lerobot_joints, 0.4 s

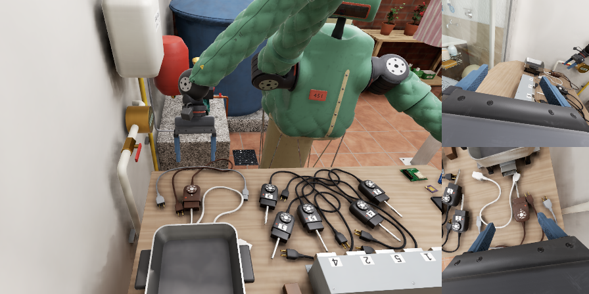R joints 147 -12 125 140 90 53 -123, 499 -506 146, 47 4 -88, 8 -100 0, 90. L joints 55 44 -34 105 -67 46 -38, 828 141 275, 30 -95 -7, -95 -30 -4, 110. Torso joints 497. Camera 1050 -458 642, -77 3 -64, 1 100 4
{"right_j1.pos": 147.0, "right_j2.pos": -12.1, "right_j3.pos": 124.9, "right_j4.pos": 139.6, "right_j5.pos": 90.4, "right_j6.pos": 53.1, "right_j7.pos": -122.5, "right_grip.pos": 82, "left_j1.pos": 54.7, "left_j2.pos": 43.6, "left_j3.pos": -34.2, "left_j4.pos": 104.8, "left_j5.pos": -67.1, "left_j6.pos": 46.2, "left_j7.pos": -38.0, "left_grip.pos": 100, "t1.pos": 496.5}

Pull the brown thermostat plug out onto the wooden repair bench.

{"done": true}
